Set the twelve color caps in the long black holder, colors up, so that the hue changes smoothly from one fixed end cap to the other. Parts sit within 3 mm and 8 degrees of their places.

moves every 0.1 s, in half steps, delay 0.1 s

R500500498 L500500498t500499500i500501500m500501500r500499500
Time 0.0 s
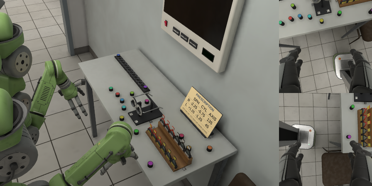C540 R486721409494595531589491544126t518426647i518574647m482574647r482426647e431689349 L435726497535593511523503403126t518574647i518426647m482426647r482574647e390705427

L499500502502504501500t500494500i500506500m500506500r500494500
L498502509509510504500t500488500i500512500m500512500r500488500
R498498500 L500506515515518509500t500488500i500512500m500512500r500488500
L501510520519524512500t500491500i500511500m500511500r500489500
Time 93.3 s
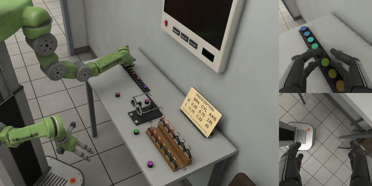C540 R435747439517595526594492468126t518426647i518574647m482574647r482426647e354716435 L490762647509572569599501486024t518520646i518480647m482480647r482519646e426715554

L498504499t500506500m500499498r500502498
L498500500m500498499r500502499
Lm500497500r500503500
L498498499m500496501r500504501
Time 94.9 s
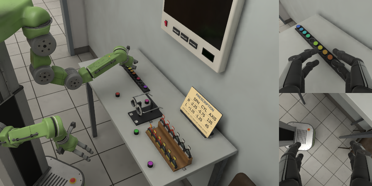C540 R435747439517595526594492468126t518426647i518574647m482574647r482426647e354716435 L495745614524573564593500464036t518526646i518474647m482474646r482526647e414718537

L511478396498520500500
L511480396498520500500e472506472
L513478398498520500500e478504477
L513476398496520501500e481500480
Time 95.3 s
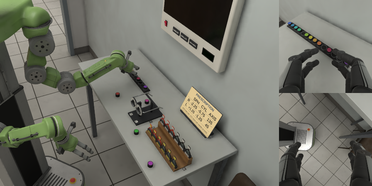C540 R435747439517595526594492468126t518426647i518574647m482574647r482426647e354716435 L499740591534573559587500450036t518526646i518474647m482474646r482526647e408719531

L513476398496520501500e485498483
L513476396496520501500
L513474396499522502500
L511474398499522502500
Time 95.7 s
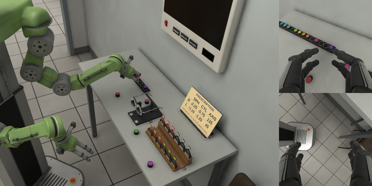C540 R435747439517595526594492468126t518426647i518574647m482574647r482426647e354716435 L502735568542574553578500438036t518526646i518474647m482474646r482526647e405718527

L509474397498520500500
L509476395498520500500
L505478396498522500500
L499480397498524500500
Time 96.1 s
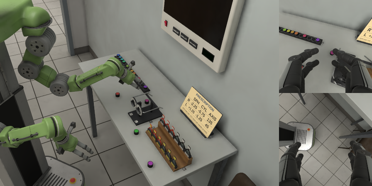C540 R435747439517595526594492468126t518426647i518574647m482574647r482426647e354716435 L504730545549575545567501426036t518526646i518474647m482474646r482526647e404716524

L491486397500526498500
L482494395501528498500
L476506397501530496500
L473522402501530496500
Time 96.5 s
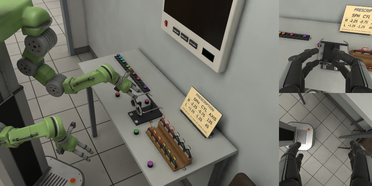C540 R435747439517595526594492468126t518426647i518574647m482574647r482426647e354716435 L501729522559573535551500414036t518526646i518474647m482474646r482526647e399717523

L474538405501528496500
L476552411502526493500
L484564420502524493500
L494574427500522494500
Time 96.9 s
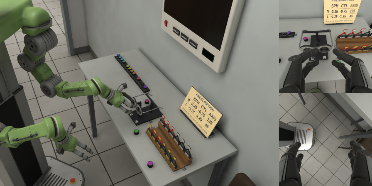C540 R435747439517595526594492468126t518426647i518574647m482574647r482426647e354716435 L497739503567570524533501406037t518526646i518474647m482474646r482526647e392720525

L507576438500516494500
L521572451499512496500
L528558470500506498500
L525544485500502498500
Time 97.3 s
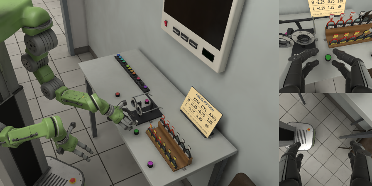C540 R435747439517595526594491468126t518426647i518574647m482574647r482426647e354716435 L501754492571568519525501403037t518526646i518474647m482474646r482526647e394724524

L513522495
L502506500
hold
hold
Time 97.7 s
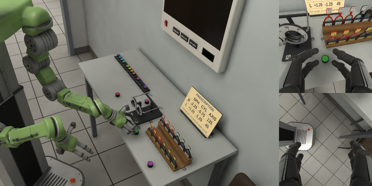C540 R435747439517595526594491468126t518426647i518574647m482574647r482426647e354716435 L503758491572567518525500403037t518526646i518474647m482474646r482526647e395724523

hold
hold
L500500502
hold
hold
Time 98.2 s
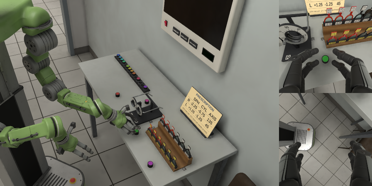C540 R435747439517595526594492468126t518426647i518574647m482574647r482426647e354716435 L503758491572567518525500403037t518526646i518474647m482474646r482526647e395724523

hold
L505506503
L514516505
L516522504
L514524505t500498500i500503500m500502500r500497500
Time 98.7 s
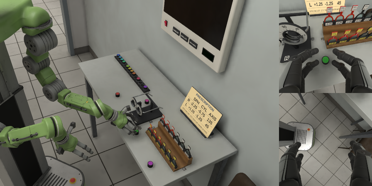C540 R435747439517595526594491468126t518426647i518574647m482574647r482426647e354716435 L505760492572567519525500403037t518526646i518474647m482474646r482526647e397725522

L511522503t500497499i500505499m500504499r500495499
L505518503t500498500i500502500m500502500r500498500
L500510502t500498499i500504499m500504499r500496499
Lt500495499i500508498m500508498r500492498
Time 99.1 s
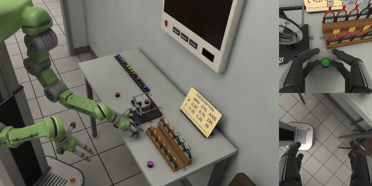C540 R435747439517595526594492468126t518426647i518574647m482574647r482426647e354716435 L508765492572567518525500403031t518524646i518477646m482477646r482523646e398726522

Lt500500501i500499500m500499500r500501500
Lt500500501i500500501m500498501r500501501
Lt500498501i500501501r500502501
Lt500499500i500501500m500501500r500498500
